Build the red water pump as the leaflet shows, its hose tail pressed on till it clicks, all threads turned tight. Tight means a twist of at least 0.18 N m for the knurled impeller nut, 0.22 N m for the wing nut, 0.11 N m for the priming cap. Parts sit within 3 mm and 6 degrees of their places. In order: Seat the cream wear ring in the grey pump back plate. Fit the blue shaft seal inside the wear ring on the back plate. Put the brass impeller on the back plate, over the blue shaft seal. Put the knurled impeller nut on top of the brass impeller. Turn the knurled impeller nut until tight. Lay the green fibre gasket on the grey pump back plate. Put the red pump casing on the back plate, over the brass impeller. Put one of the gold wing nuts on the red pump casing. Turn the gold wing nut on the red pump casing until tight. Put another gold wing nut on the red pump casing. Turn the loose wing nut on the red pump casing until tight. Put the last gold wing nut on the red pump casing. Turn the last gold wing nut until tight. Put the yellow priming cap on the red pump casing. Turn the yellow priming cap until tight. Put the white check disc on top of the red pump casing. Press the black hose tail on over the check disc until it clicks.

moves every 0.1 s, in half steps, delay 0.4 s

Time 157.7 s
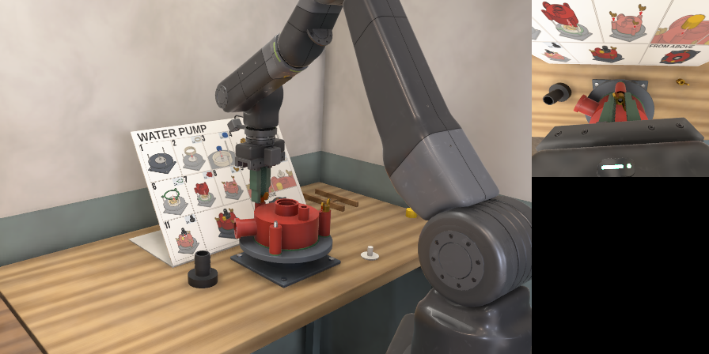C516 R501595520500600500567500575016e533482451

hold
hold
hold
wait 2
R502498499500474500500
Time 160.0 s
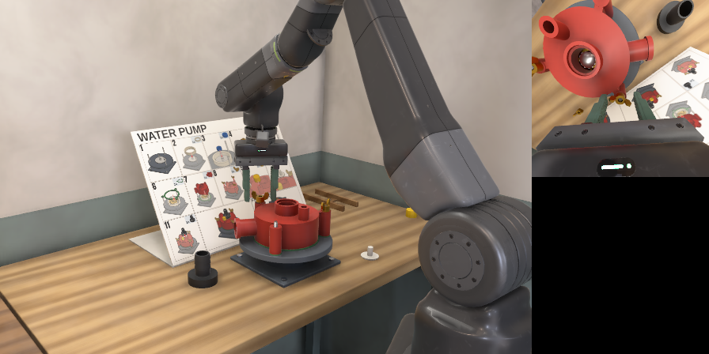C516 R501594520500600500403500476047e533482451

R500500497500386500500
R500500497501386502500
R500498497501386502500
R503496498500386500500
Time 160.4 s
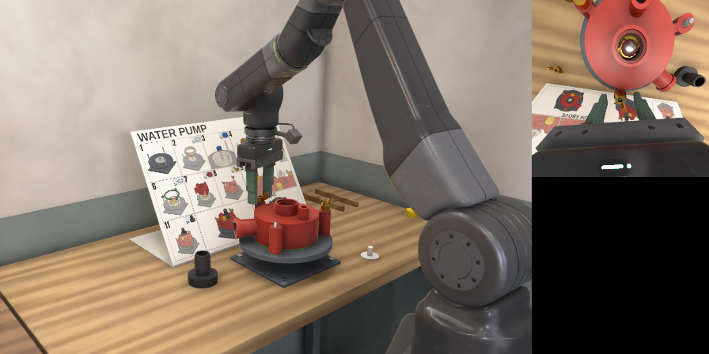C516 R501594520500600500454500411047e533482451

R500498497500386500500
R500498497500388500500
R500498497501388502500
R502498499501386502500
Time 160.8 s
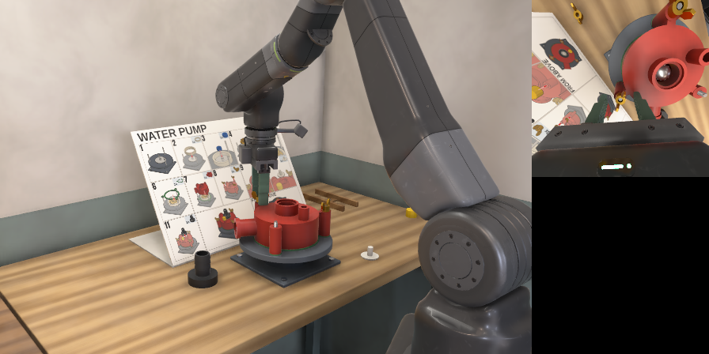C516 R501595520500600500535500406047e533482451

R502498499502386499500
R500498497502386499500
R500498497500410500500
R500498497500456500500
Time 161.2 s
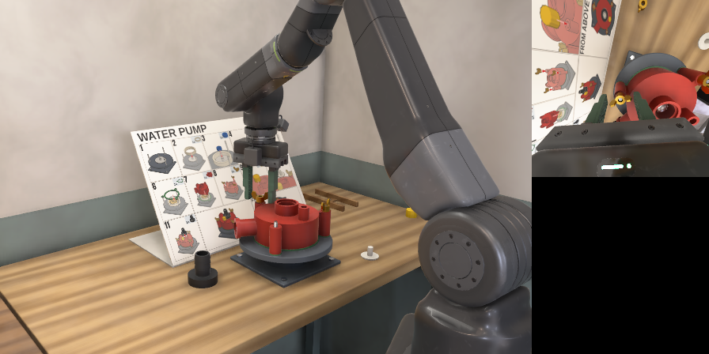C516 R501594520500600499593500463047e533482451

hold
hold
R500498497501500502500
hold
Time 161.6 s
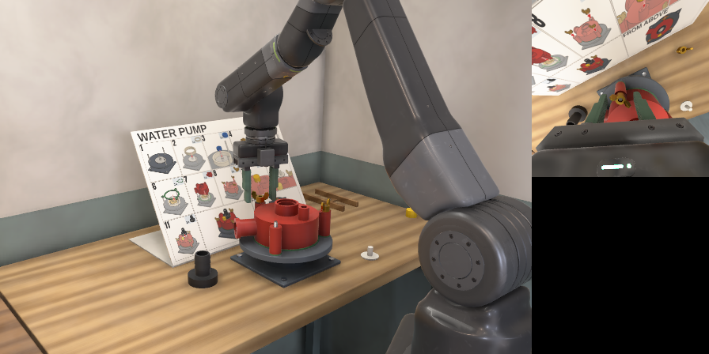C516 R501594520500600500592500540047e533482451

hold
R502498499500500500460
R502498499500500500460
R500498497500500500460
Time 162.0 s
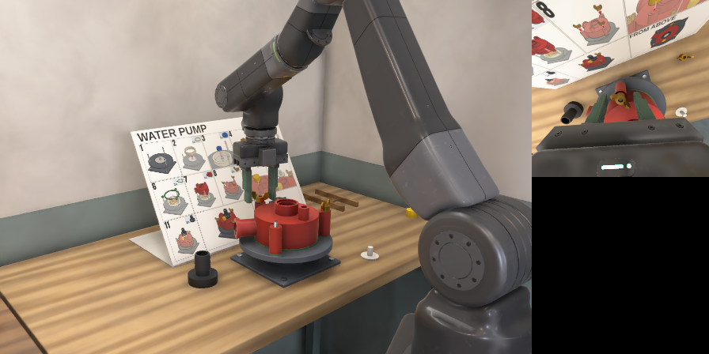C516 R501595520500600500590500544047e533482451

R500498497
R500498497500500500470
hold
R500498497500526500500
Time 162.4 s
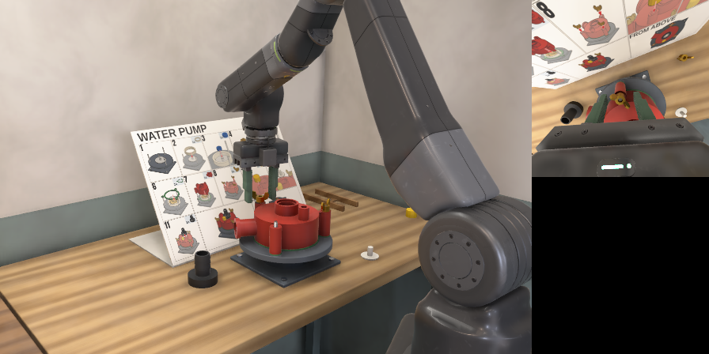C516 R501594520500600500590500544041e533482451

R500498497500570500500
R500498497500602500500
R500498497500612500500
R500498497500614500500
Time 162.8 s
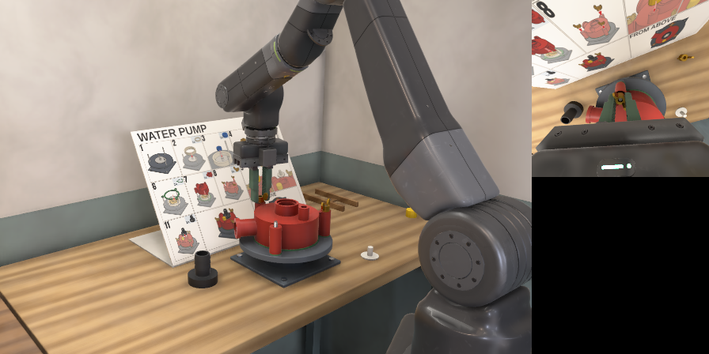C516 R501594520500600500591500543016e533482451

R500498497500614500500
R500498497500614500500
R500498497500614500500
R500498497500614500500
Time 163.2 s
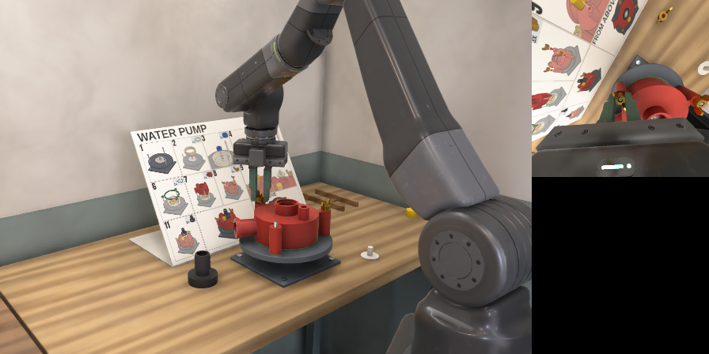C516 R501595520500600500596500471016e533482451

R500498497500614500500
R500498497500614500500
R500498497500614500500
R500498497500614500500
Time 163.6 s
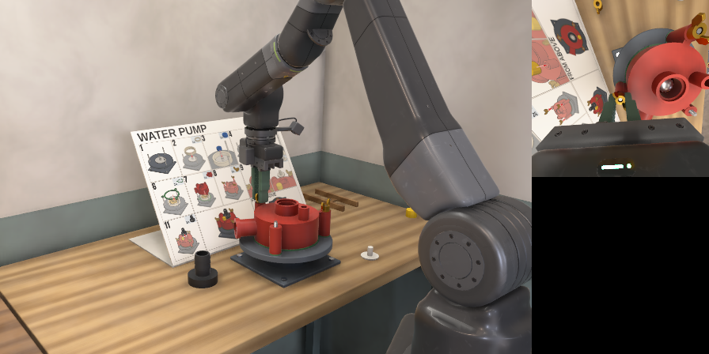C516 R501595520500600500542500409016e533482451

R500498497500614500500
R500498497500614500500
R500498497500614500500
R500498497500614500500
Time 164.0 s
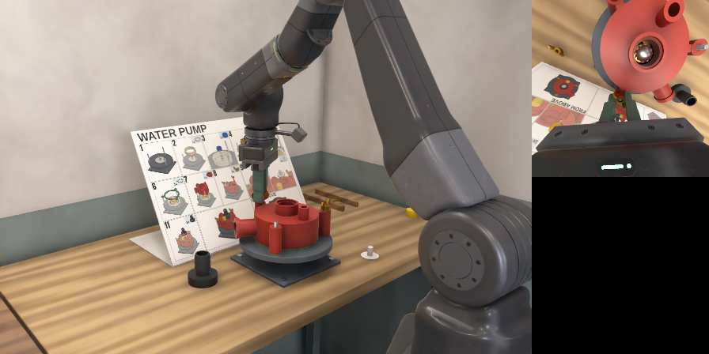C516 R501595520500600500460500408016e533482451

R500498497500614500500
R500498497500616500500
R500498497500616500500
R500498497500614500500
